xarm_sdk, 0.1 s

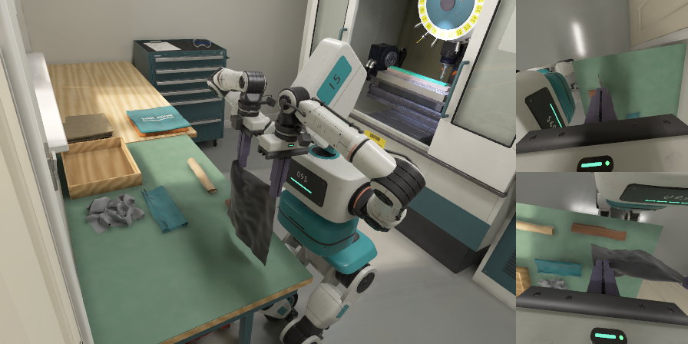R 292 -135 287, 7 -1 -100, 9 100 0, 3. L 316 69 306, 7 -1 -100, 99 -9 7, 3. Base. Camera 850 662 837, -53 -67 -51, -81 58 8
right.set_servo_cartesian([292.4, -134.7, 287.2, -180.0, 3.9, 174.9])
right.set_gripper_position(19)
left.set_servo_cartesian([316.2, 68.9, 306.3, 175.9, 0.1, 84.8])
left.set_gripper_position(17)
base.move(0.0, 0.0, 0.0)

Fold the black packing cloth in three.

right.set_servo_cartesian([290.4, -133.8, 279.2, -180.1, 3.9, 174.9])
right.set_gripper_position(32)
left.set_servo_cartesian([315.1, 69.9, 307.3, 176.0, 0.1, 84.8])
left.set_gripper_position(8)
base.move(0.1, 0.0, 0.0)
